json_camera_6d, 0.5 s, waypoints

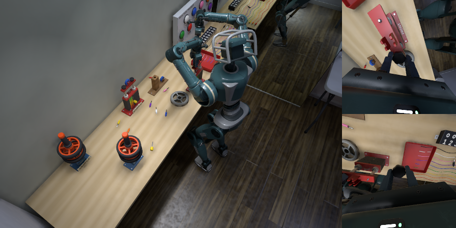R 215 -600 1899, 0 59 80, 17 -79 59, 33. L 186 -382 1803, 2 57 82, 31 78 -55, 33. Base. Camera 1521, -1 -59 -81
{"right": {"position": [0.215, -0.600, 1.899], "rotation": [-0.985, -0.138, 0.105, 0.174, -0.792, 0.585], "gripper": 0.033}, "left": {"position": [0.186, -0.382, 1.803], "rotation": [0.950, -0.265, 0.163, 0.311, 0.775, -0.550], "gripper": 0.033}, "base": [0.000, 0.000, 0.000]}

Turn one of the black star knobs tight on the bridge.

{"right": {"position": [0.215, -0.600, 1.899], "rotation": [-0.985, -0.138, 0.105, 0.174, -0.792, 0.585], "gripper": 0.001}, "left": {"position": [0.186, -0.382, 1.803], "rotation": [1.000, -0.020, -0.006, 0.013, 0.818, -0.575], "gripper": 0.027}, "base": [0.000, 0.000, 0.000]}
